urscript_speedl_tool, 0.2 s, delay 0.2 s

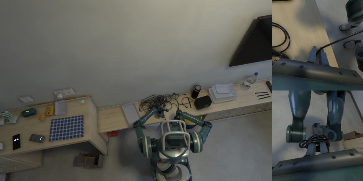R 265 1914 603, -29 69 -66, -85 -51 -16, 14. L 180 1982 793, 32 94 -14, -40 0 -92, 11. Base. Camera 1998, -6 86 50, 100 7 0

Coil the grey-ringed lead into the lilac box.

speedl(in_tool([-0.118, 0.294, -0.059, -1.27, -0.72, -0.74]), a=5) # right
rq_move(254) # right
speedl(in_tool([-0.008, 0.004, -0.008, 0.03, 0.93, -0.06]), a=5) # left
rq_move(230) # left
set_base([0.000, 0.000, 0.00])
